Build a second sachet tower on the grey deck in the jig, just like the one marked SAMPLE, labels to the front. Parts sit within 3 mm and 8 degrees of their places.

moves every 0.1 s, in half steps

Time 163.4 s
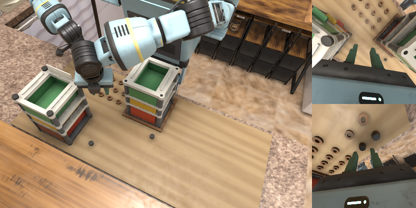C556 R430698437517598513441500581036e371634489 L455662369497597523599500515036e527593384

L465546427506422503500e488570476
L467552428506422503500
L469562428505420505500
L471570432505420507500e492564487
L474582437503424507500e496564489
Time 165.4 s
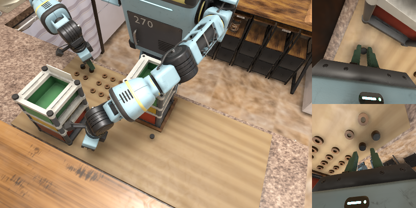C556 R430698437517598513441500581036e371634489 L443703341466594507516499599018e523627378

L500498500
L502476502500504500500
L504450503500512500500
L510420512500522500500
L520404524500532500500
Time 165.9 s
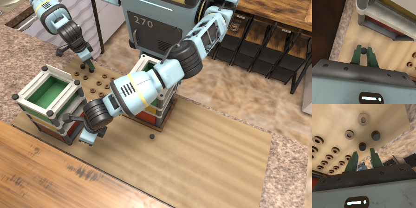C556 R430698437517598513441500581036e371634489 L444691343467594510528499596018e525621377

L531398531500540500500
L540404543502544500500
L546410550502548498500
L552414555502550498500
L557420560502550500500
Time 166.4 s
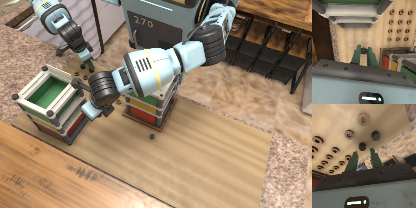C556 R430698437517598513441500581036e371634489 L456666356473594523565500576018e538604374

L560424565500548500500
L564428567500548498500
L564430567502546498500
L564438565502540498500e554462507
L561448563502536500500e549462510
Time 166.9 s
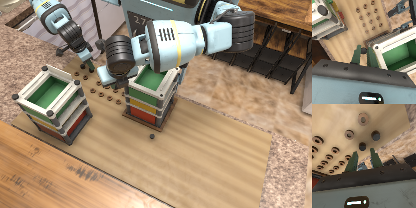C556 R430698437517598513441500581036e371634489 L473647373484594531590500544018e554591375

L546472550502526500500e540480505
L531496531502516498500e524492502
L516506515e511502498
L503500505500502500500e504498501
L500504500
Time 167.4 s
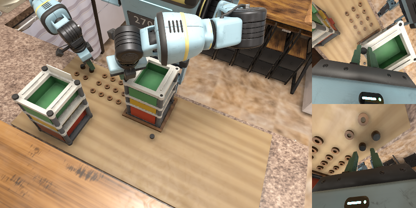C556 R430698437517598513441500581036e371634489 L478646379488593534594500535018e560589376

hold
hold
hold
L498504502501500496500
L495508503501500494500
L495510503
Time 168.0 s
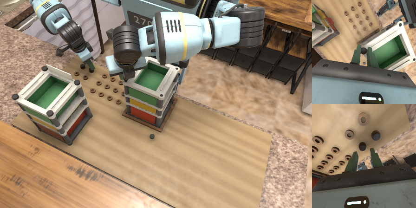C556 R430698437517598513441500581036e371634489 L478646379490593534594498535018e559588376

L498510502
L500510500
L500510498
L500508500
L500508500
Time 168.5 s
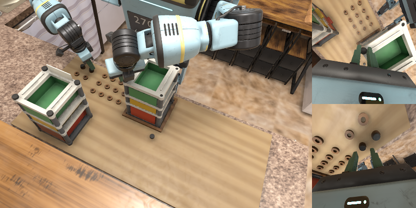C556 R430698437517598513441500581036e371634489 L478649379490593534594498535018e558589375

L500506500
hold
hold
R500514498
R503526496
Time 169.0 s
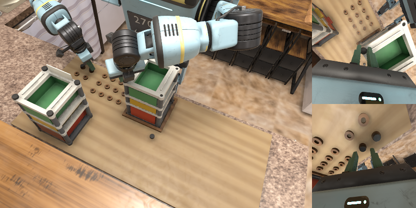C556 R430700437517598513441500581036e371634489 L478649379490594534594498535018e558590375

R502526498
R500518498
R500510500
R500504500
hold
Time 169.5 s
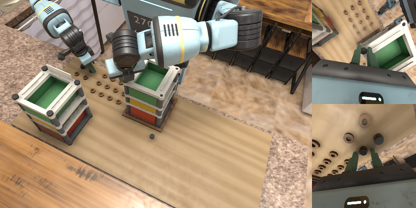C556 R430703437517598513441500581036e371636488 L478649379490593534594498535018e558590375

R500500500500502500464 L500502500500500500515
hold
hold
hold
R500496500 L502500500
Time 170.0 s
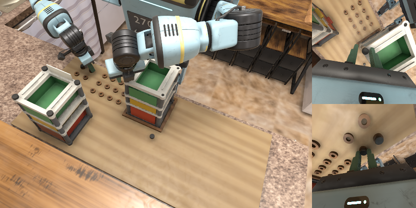C556 R430703437517598512442500581018e371636488 L478649379490593534594497535033e558590375

R505476497 L502484498
R511452494 L501468494
R533428487 L501470472
R554418479e509464447 L501492447
R568418471e518460428 L502522423
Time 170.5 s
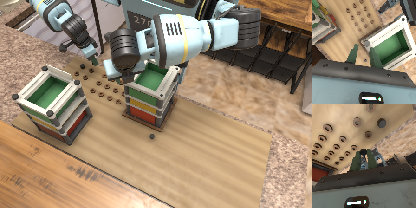C556 R438687434517598512442500581018e372631482 L478645372490594534594498535033e557590375

R575422466500500498500e525460421 L506544412500500500503
R579426464 L522558418500500502500
R579430466 L540562432
R582430467 L563558452
R585432465 L578560470
